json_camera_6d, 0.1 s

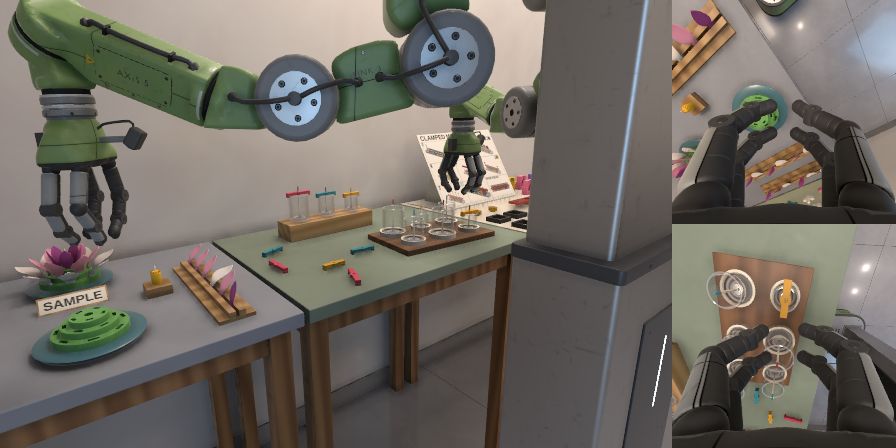R 340 -100 1118, 4 96 27, 62 18 -77, 32, tips 18 -24 146, 18 24 147, -18 23 146, -18 -23 146. L -330 11 559, 4 97 25, -5 25 -97, 16, tips 18 16 146, 18 -16 146, -18 -16 146, -18 16 146. Base. Camera 1149, -4 -97 -26
{"right": {"position": [0.340, -0.100, 1.118], "rotation": [0.786, -0.196, 0.587, 0.617, 0.184, -0.765], "gripper": 0.032, "thumb": [0.018, -0.024, 0.146], "index": [0.018, 0.024, 0.147], "middle": [-0.018, 0.023, 0.146], "ring": [-0.018, -0.023, 0.146]}, "left": {"position": [-0.330, 0.011, 0.559], "rotation": [0.998, -0.025, -0.054, -0.046, 0.255, -0.966], "gripper": 0.016, "thumb": [0.018, 0.016, 0.146], "index": [0.018, -0.016, 0.146], "middle": [-0.018, -0.016, 0.146], "ring": [-0.018, 0.016, 0.146]}, "base": [0.000, 0.000, 0.000]}

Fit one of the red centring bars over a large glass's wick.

{"right": {"position": [0.297, -0.094, 1.085], "rotation": [0.693, -0.210, 0.690, 0.720, 0.149, -0.678], "gripper": 0.032, "thumb": [0.018, -0.025, 0.147], "index": [0.018, 0.023, 0.147], "middle": [-0.018, 0.024, 0.146], "ring": [-0.018, -0.024, 0.146]}, "left": {"position": [-0.331, 0.011, 0.559], "rotation": [0.998, -0.026, -0.054, -0.046, 0.256, -0.966], "gripper": 0.016, "thumb": [0.018, 0.016, 0.146], "index": [0.018, -0.016, 0.146], "middle": [-0.018, -0.016, 0.146], "ring": [-0.018, 0.016, 0.146]}, "base": [0.000, 0.000, 0.000]}
